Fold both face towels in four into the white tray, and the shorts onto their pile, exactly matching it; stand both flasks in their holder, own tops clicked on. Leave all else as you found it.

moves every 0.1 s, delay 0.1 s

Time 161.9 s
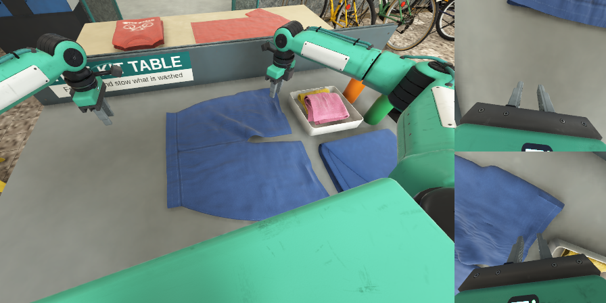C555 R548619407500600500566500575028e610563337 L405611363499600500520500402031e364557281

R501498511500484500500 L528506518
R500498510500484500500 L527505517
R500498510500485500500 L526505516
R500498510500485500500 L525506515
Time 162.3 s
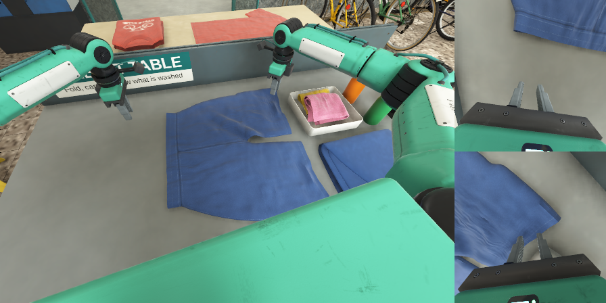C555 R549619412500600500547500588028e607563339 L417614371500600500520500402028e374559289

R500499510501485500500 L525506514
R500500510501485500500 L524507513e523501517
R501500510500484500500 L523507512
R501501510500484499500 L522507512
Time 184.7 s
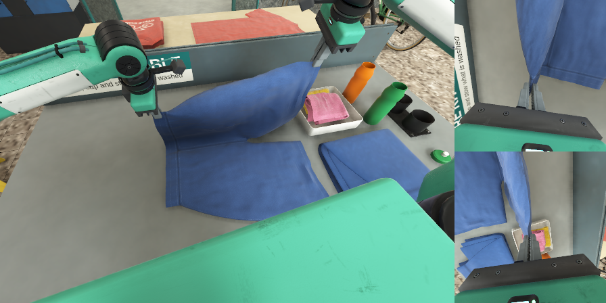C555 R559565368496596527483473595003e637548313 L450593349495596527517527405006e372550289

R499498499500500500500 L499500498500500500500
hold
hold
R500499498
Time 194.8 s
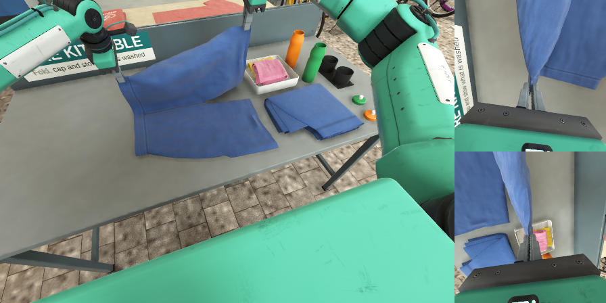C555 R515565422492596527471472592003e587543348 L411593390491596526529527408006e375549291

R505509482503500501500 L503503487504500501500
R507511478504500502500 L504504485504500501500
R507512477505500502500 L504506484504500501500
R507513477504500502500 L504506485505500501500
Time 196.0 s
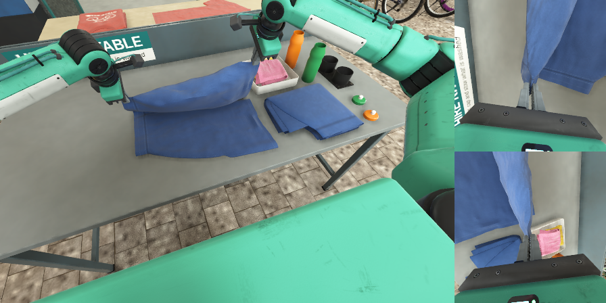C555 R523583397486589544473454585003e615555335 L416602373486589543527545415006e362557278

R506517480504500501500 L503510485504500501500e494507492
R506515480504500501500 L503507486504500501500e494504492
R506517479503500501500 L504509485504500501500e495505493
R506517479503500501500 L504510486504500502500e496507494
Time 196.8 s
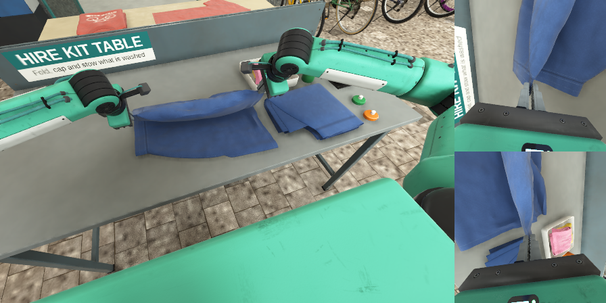C555 R528597380483583554475444579003e627560324 L419610362483583553525556421006e357560272

R506515479503500501500 L504509486504500501500
R506516480503500501500 L504510486504500501500
R506516480504500501500 L503510487504499501500
R506516480504500501500 L503509487504499501500
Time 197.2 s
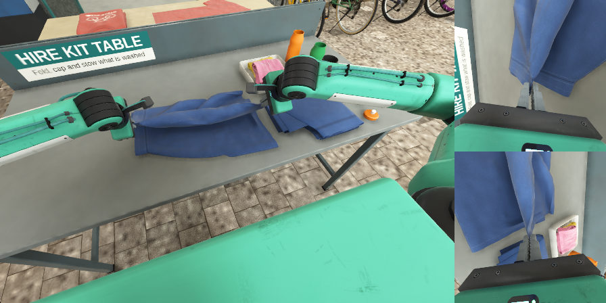C555 R531605372482579558477439576003e632562318 L421614357482579558524561424006e356564269

R506517479503500501500 L503510486503500502500
R506517480503500501500 L503510487503500502500
R506517480504500501500 L503511487504500501500
R506517480504500501500 L503511487504500501500
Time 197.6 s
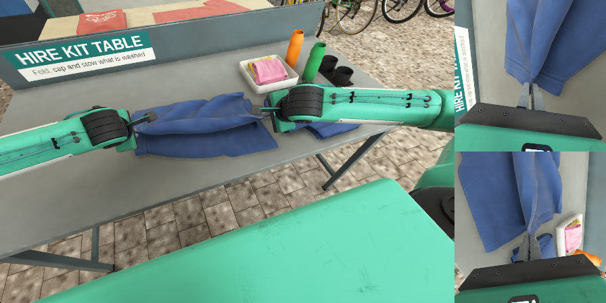C555 R534612364481576562478435572003e636565313 L422618352480576562523565427006e355568267

R505518480503499501500 L503510487504500501500
R505517482503500501500 L503511487503500501500
R505516484503500501500 L502511488503500501500
R504514486 L502509490
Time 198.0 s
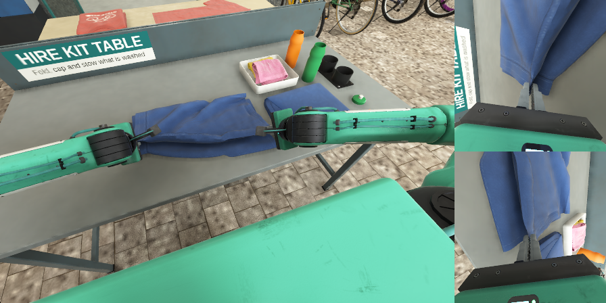C555 R536620356479572566479431569003e639567309 L424623346480572566521569431006e354572265

R503511489501500500500 L501506492502500501500
R502507492501500500500 L501504494
R501503496 L500503496
hold
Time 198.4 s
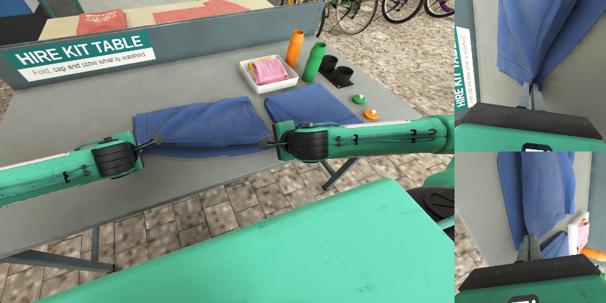C555 R537625353479571567479430568003e640568308 L425626344479571567521571432006e354574264

L500499499
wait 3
R501499499501500500500
R501500499
hold
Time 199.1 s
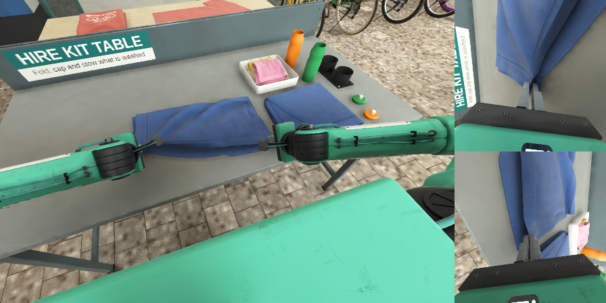C555 R537625353479571568479429567003e640568307 L425626344479571567521571432006e355574264

hold
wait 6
R500498498500500500506 L500499498500500500503
R501498496500500500513 L500499496500500500510
R501498495 L500498495
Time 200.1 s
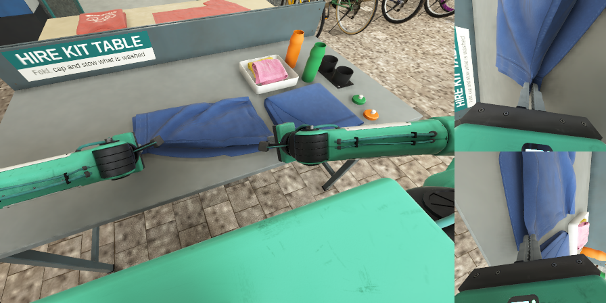C555 R537625353479571568479429567016e640568307 L425626343479571567521571432006e354574264

R501499495500500500508 L500498496500499500518
R501499496 L501498496
R500499496 L501499496
R500499497
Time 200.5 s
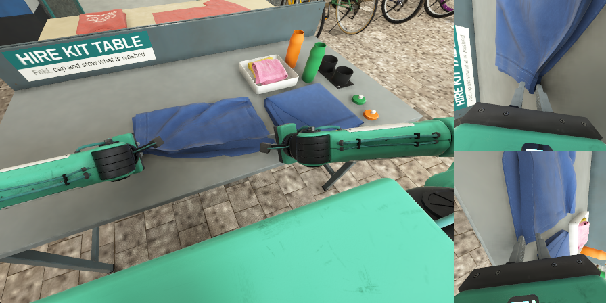C555 R538625351479571567479429567024e640568307 L425626342478571567521570432024e354574264

hold
L500499499
hold
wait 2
R499496500497500499500 L500497498499501500500
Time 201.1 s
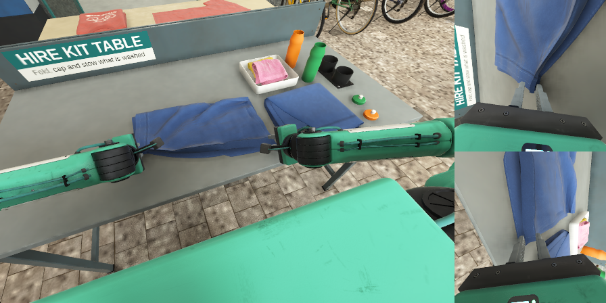C555 R538625351479571567479429567024e641568306 L425626342478571567521570432024e354574264

R497492501493500498495 L501495497497502500500
R495490502489500497500e491493513 L501492496494502499500
R494490504487500495496 L501491495493502499500
R495491505486500495500 L500491496492503499500
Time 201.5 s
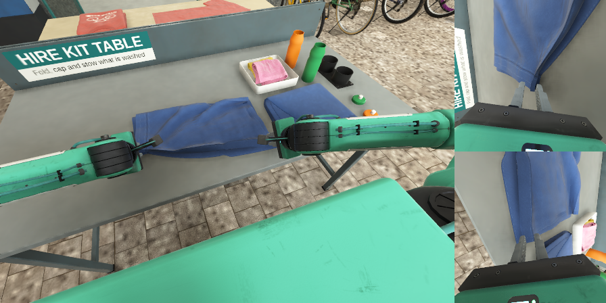C554 R536622352482581557476441577015e638566311 L425624341481576562520565427024e354571264

R494493505485500495497 L500492497492503500500
R494496505485501495500 L501491498491504500500
R494499506485500495497 L500492500490505499504
R494501508485500495500 L498493505489506499500e501483506
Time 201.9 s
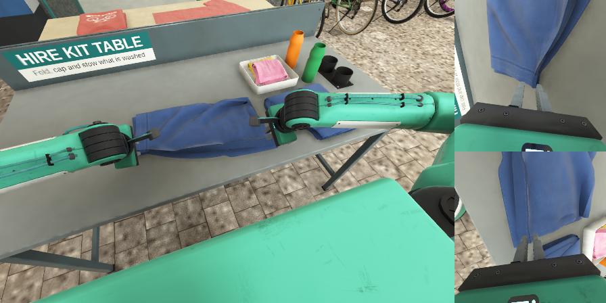C555 R534620355488592537472461588007e632565319 L426621340485584552516554418028e354566265

R493502509485500495500 L496493511488507500500e503484509
R493503509486500495500 L494493516487507500500
R494503509486500495493 L492493519487507499505
R495504506485500495500 L492494519487508499500
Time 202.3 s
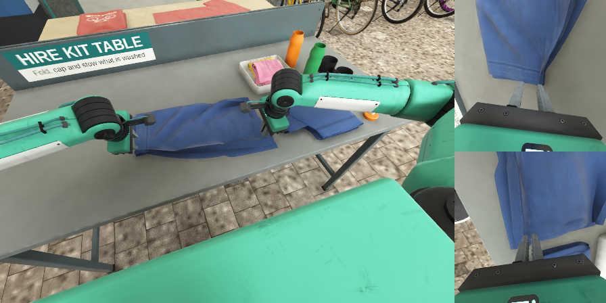C555 R531622359495599516470483594000e624566326 L423618347490592537507538408033e355561269

R497504503486500496500 L493495517488508499500
R498505501490501497500 L494495514489508499500
R500506499495501498500 L495495511491509500500
R500508498498500499500 L495496509492510500500
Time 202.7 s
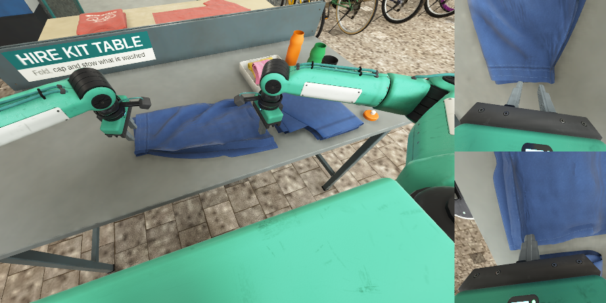C555 R530624359500600500471500596000e619567330 L420617353494597522495522403033e359558274

R500509498 L496497508492510499500
R500509499 L495498507492510499500
R500508498 L496498507493510500500
R501505497 L496498508494510500500
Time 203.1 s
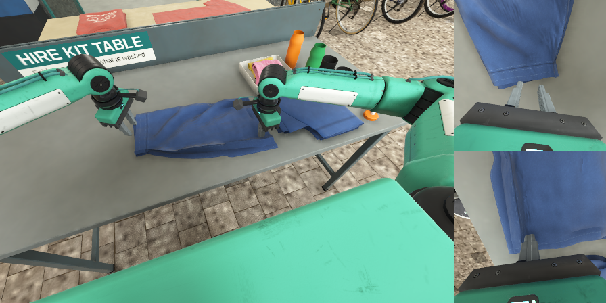C555 R530628359500600500470500596000e619569330 L419616357497599511480510402033e362557278

R502501495 L497499509496510499500
R504499492 L497499509497510499500
R505499488 L497499509497510500500e508498509
R506499486 L497499510497509500500e509497510
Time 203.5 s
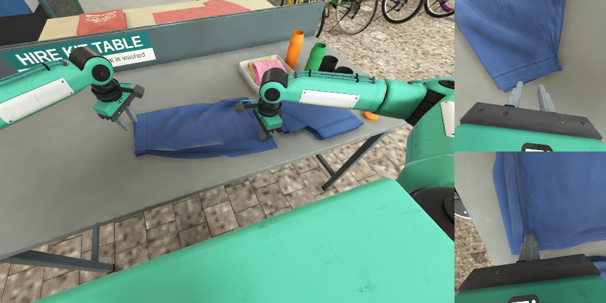C555 R532629356500600500470500596000e621569328 L417616361499600505466505406033e365557281

R506499484 L498499510498509500500
R507499483e508496494 L497499509498510500500
R506498484 L497498509498510499500
R505497486 L497499509498511499500
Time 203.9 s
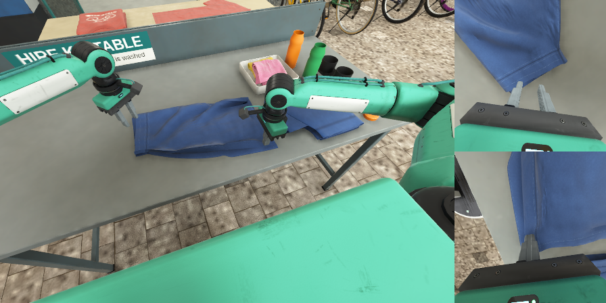C555 R534629350500600500470500596000e624568326 L416616366500600502453501412033e368556285

R505495487 L497500508499511500500
R504492489 L498499507500511500500
R503490491 L498499506500510500500
R502490494 L498499504500508500500
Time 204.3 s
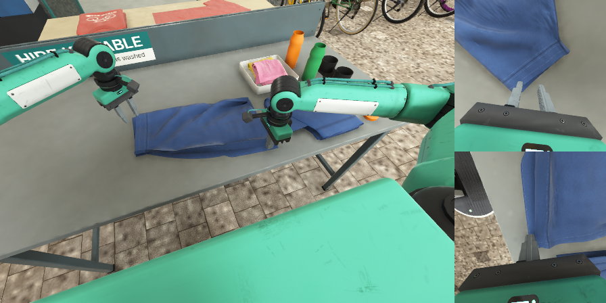C555 R536626346500600500470500595000e627566324 L415616369500600500440500420033e370556287

R501492496 L499499503501505500500
R500496497 L499499501
hold
L500499499500500500500
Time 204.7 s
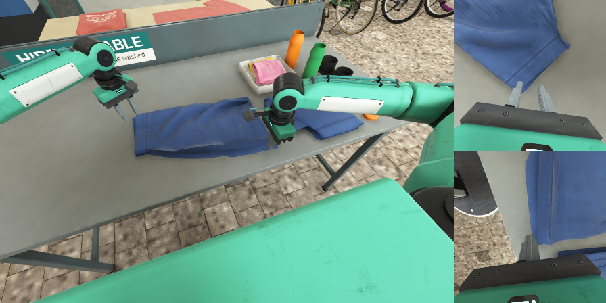C555 R537625345500600500470500596000e627566323 L415616370500600501436501423033e371556287

L500499499
R500499501500500500510
R498498509500500500509
R497498518500500500520
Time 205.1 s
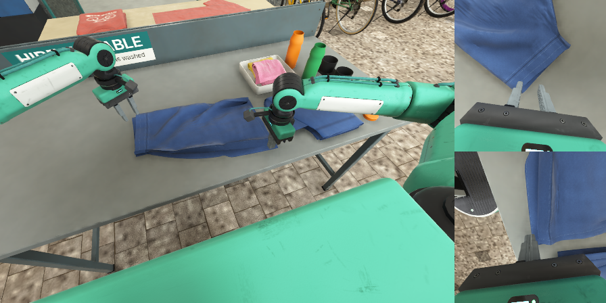C555 R536624346500600500470500595010e627566324 L415616370500600501436501423033e371556288

R496499524
R497499525500500500516
R497500517
R499502507
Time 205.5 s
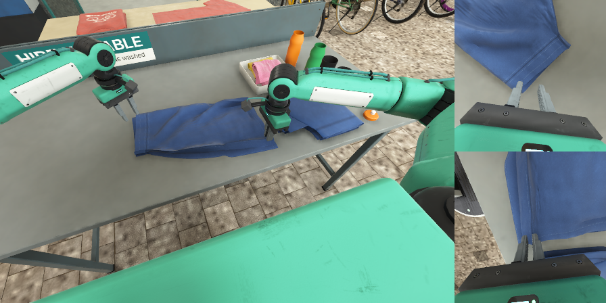C555 R535625356500600499470501595018e624566326 L415616370500600500436501423033e371556287

R500506501
R500509499
R499507499
hold
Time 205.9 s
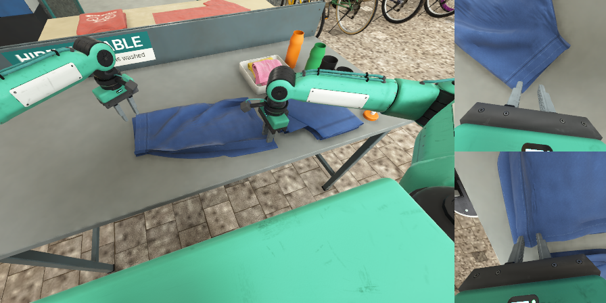C555 R535628356500600500470500595026e623568326 L415616370500600501436501423033e371556287

hold
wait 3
R500501499
R500503499
R500504499
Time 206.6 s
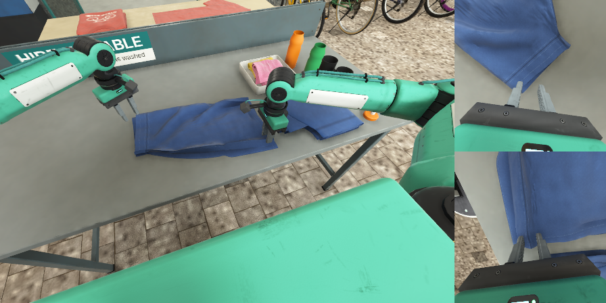C555 R535628356500600500470500595026e623568326 L415616370500600500436501423033e371556287

R500503499
R500502499
R500502499
hold
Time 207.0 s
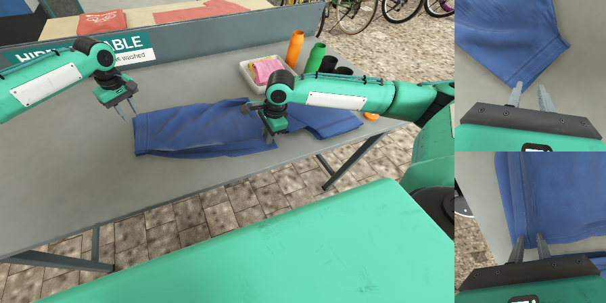C555 R535630357500600500470500595026e623569326 L415616370500600500436501423033e371556287

hold
R499500499
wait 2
R500500499500499500494
hold
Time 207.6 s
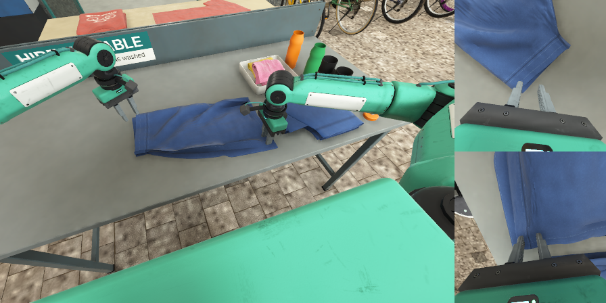C555 R535630357500600500470500595026e623569326 L415616370500600501436501423033e371556287

hold
hold
R500501498
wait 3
R500500499500500500494
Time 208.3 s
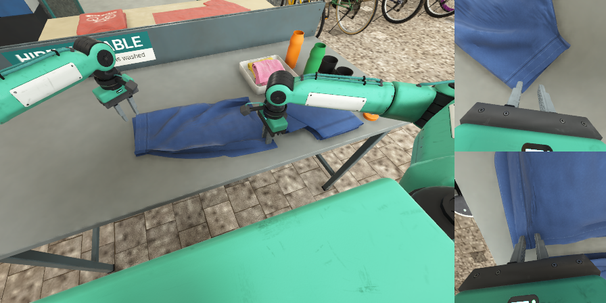C555 R535630357500600500470500595020e623569326 L415616370500600501436501423033e371556287

hold
R500501499
R500501499500501500497
hold
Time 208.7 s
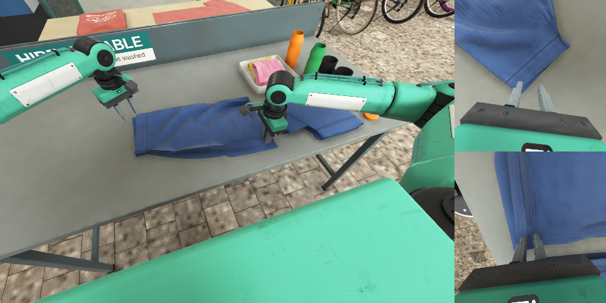C555 R535630357500600500470500595012e623569326 L415616370500600501436501423033e371556288

R500501498500500500500
R500501498500500500494
R500501499500500500494
R500500499500500500495
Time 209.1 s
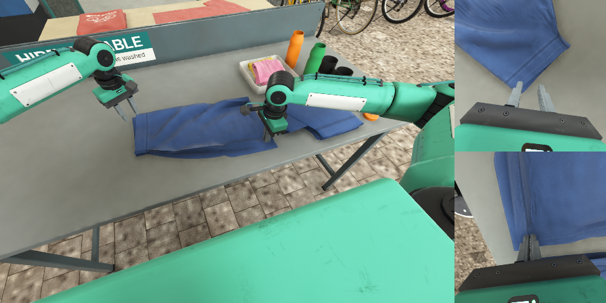C555 R535630357500600500470500595002e623569326 L415616370500600501436501423033e371556288

hold
R500501499
hold
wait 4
R500498499
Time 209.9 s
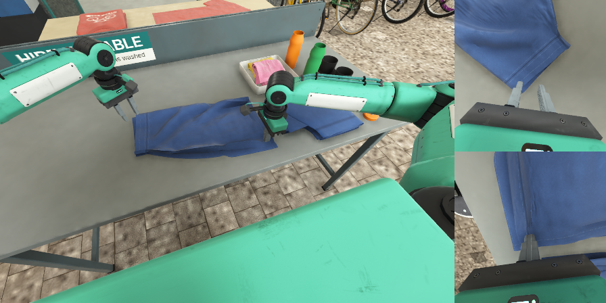C555 R535630357500600500470500595000e623569326 L415616370500600501436501423033e371556288

R500497499
hold
R500498498
R501498496
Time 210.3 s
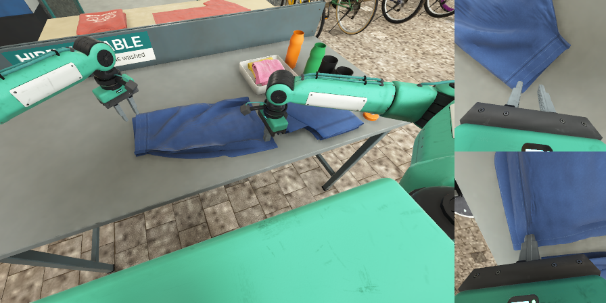C555 R535630356500600500470500595000e623569326 L415616370500600500436501423033e371556287

R502499494
R503499493
R503499492
R502499492
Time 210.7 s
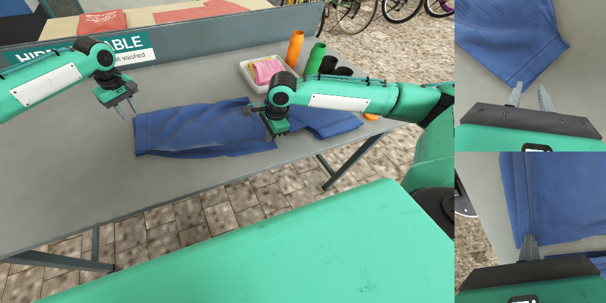C555 R536630354500600500470500595000e625568325 L415616370500600500436501423033e371556287

R502499492
R503499493
R503499494
R502499495
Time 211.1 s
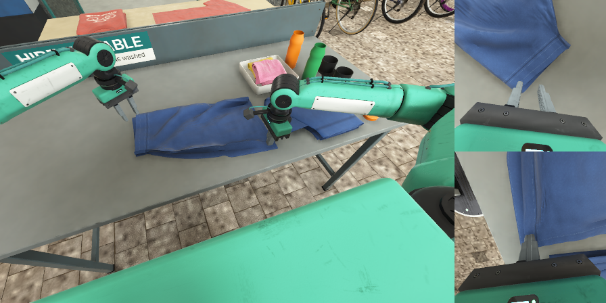C555 R538630351500600500470500595000e626568323 L415616370500600500436501423033e371556287

R500499497
hold
hold
R500496499500499500500 L499499496500497500500
R500493499500498500510 L498499492500493500500
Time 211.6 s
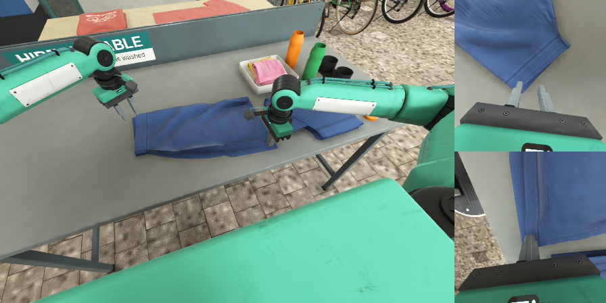C555 R538630351500600500470500595000e627568323 L415616370500600500436501423033e370556287

R499489499500497500508 L497498489500488500500
R498487499500496500500 L496498487500485500500
R497487500500495499503 L496498486500484500500e492497492
R497488500500496499506 L497498485500484500500
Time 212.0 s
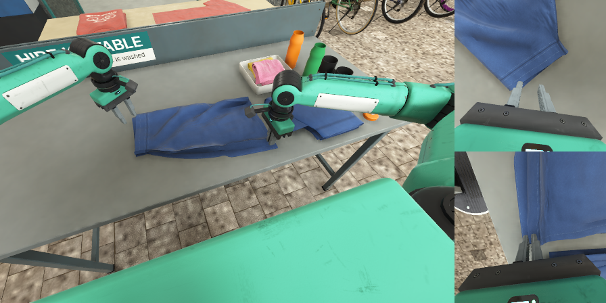C555 R537625351500600500465500594006e626566324 L414616366500600501451501413033e367556284

R496488500500496500500 L497498486499484500500
R496489500500496500509 L498498486499484500500
R495491500500495500500 L499498486499484501500
R495493500500494500512 L500499486500485501503
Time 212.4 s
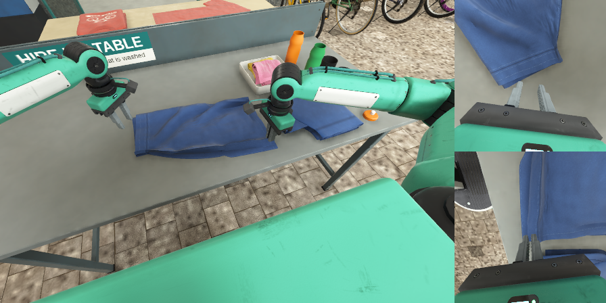C555 R536621351500600500459500591012e625566325 L413615360500600500474500404033e364556280

R493494501500492500500 L500499486500484500500
R490494501500490500503 L500499486500484500500
R485494502501488500500 L502500485500484500500
R482494504501488500503 L502500485500485500500
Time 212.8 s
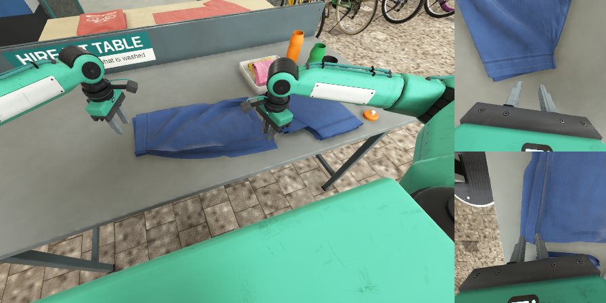C555 R532619352500600500448500585021e621566329 L413615355499600500497500400036e361556277

R478495505500488500500 L501499485500484500500
R475495505500488500503 L502499485500484500503e496498495
R472495506500488500500 L502499485500484500500
R469495507500488500503 L502499484500484500500
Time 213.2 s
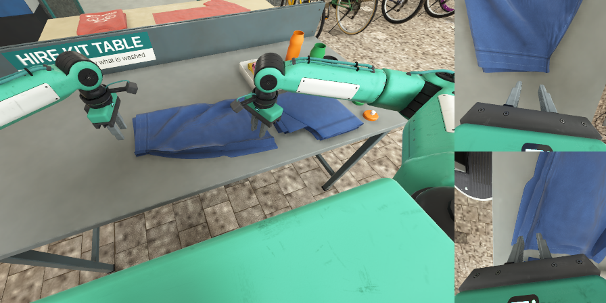C555 R523617355500600500433500575027e612567336 L414615349499600500520500402039e358556273

R466496506500487500500e466499520 L502499484499484500500
R465497506500487500503 L502499485499485500500
R465496506501488500500 L503499485500485500500
R463496506501488500504 L503499485500484500500
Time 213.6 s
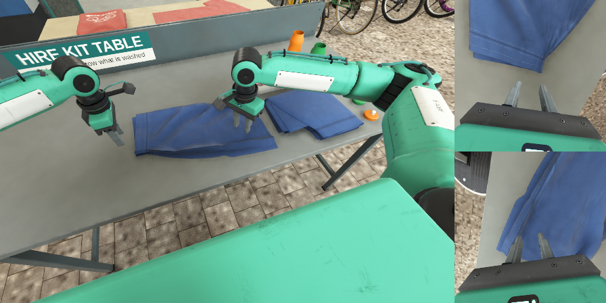C555 R508615358500600499421501561033e598566343 L415615343499600500542500409039e356556270

R463496506500488500500 L503499485500484500503
R463497506500488500500 L503500485500484500500
R463498504500488501500 L503500486500484500500
R463498503501488501506 L503499487500485500500e496498494
